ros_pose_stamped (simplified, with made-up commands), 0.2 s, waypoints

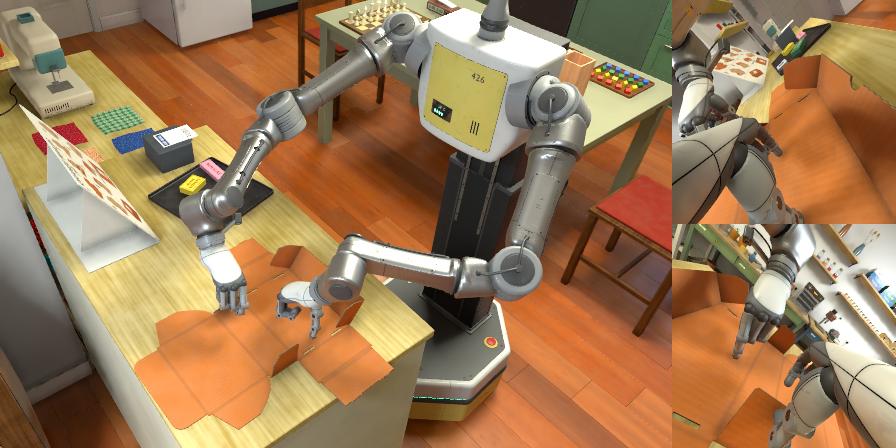R 791 -59 55, 16 12 -98, 13 98 14, 21, tips 15 25 122, 17 77 124, 7 47 80, -11 44 71. L 688 47 17, 15 3 -99, -25 97 -1, 55, tips 11 -2 133, 14 -98 135, 7 -47 79, -11 -44 70. Camera 1231 710 1096, -52 -53 -67, -74 68 4
right_pose: {position: {x: 0.7908, y: -0.0593, z: 0.0554}, orientation: {x: 0.069, y: 0.993, z: 0.066, w: 0.074}}
right_gripper: {position: 0.0211}
right_thumb: {thumb_x: 0.0155, thumb_y: 0.0249, thumb_z: 0.1222}
right_index: {index_x: 0.0172, index_y: 0.0772, index_z: 0.1236}
right_middle: {middle_x: 0.0066, middle_y: 0.0471, middle_z: 0.0799}
right_ring: {ring_x: -0.0108, ring_y: 0.0439, ring_z: 0.0710}
left_pose: {position: {x: 0.6882, y: 0.0465, z: 0.0168}, orientation: {x: -0.127, y: 0.989, z: 0.005, w: 0.078}}
left_gripper: {position: 0.0549}
left_thumb: {thumb_x: 0.0106, thumb_y: -0.0016, thumb_z: 0.1333}
left_index: {index_x: 0.0137, index_y: -0.0984, index_z: 0.1348}
left_middle: {middle_x: 0.0066, middle_y: -0.0472, middle_z: 0.0785}
left_ring: {ring_x: -0.0110, ring_y: -0.0439, ring_z: 0.0699}

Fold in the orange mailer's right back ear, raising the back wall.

right_pose: {position: {x: 0.7930, y: -0.0450, z: 0.0285}, orientation: {x: 0.071, y: 0.993, z: 0.066, w: 0.075}}
right_gripper: {position: 0.0145}
right_thumb: {thumb_x: 0.0155, thumb_y: 0.0301, thumb_z: 0.1211}
right_index: {index_x: 0.0171, index_y: 0.0734, index_z: 0.1220}
right_middle: {middle_x: 0.0066, middle_y: 0.0471, middle_z: 0.0774}
right_ring: {ring_x: -0.0108, ring_y: 0.0439, ring_z: 0.0685}
left_pose: {position: {x: 0.6865, y: 0.0497, z: -0.0031}, orientation: {x: -0.126, y: 0.990, z: 0.011, w: 0.069}}
left_gripper: {position: 0.0524}
left_thumb: {thumb_x: 0.0108, thumb_y: -0.0038, thumb_z: 0.1337}
left_index: {index_x: 0.0165, index_y: -0.0977, index_z: 0.1356}
left_middle: {middle_x: 0.0066, middle_y: -0.0472, middle_z: 0.0786}
left_ring: {ring_x: -0.0110, ring_y: -0.0439, ring_z: 0.0696}
